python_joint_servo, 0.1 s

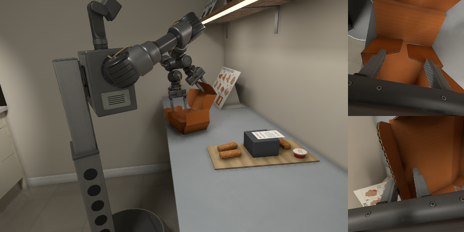R joints 115 -4 -115 95 -71 -14 105, 608 -14 226, 61 -7 -79, -79 9 -61, 28. L joints 98 24 -111 104 -60 6 71, 498 123 86, -2 -20 -98, 99 -16 1, 77. Torso joints 781. Base. Camera -138 -1092 490, 42 85 -31, 88 -46 -8
right.servo_j([2.007, -0.077, -2.004, 1.659, -1.242, -0.240, 1.839])
right.gripper.move(0.028)
left.servo_j([1.703, 0.419, -1.944, 1.822, -1.042, 0.100, 1.243])
left.gripper.move(0.077)
torso.move(0.781)
base.move(0.000, 0.000, 0.000)

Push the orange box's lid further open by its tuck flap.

right.servo_j([2.123, -0.038, -1.961, 1.753, -1.234, -0.082, 1.849])
left.servo_j([1.684, 0.410, -1.954, 1.811, -1.038, 0.090, 1.239])
left.gripper.move(0.078)
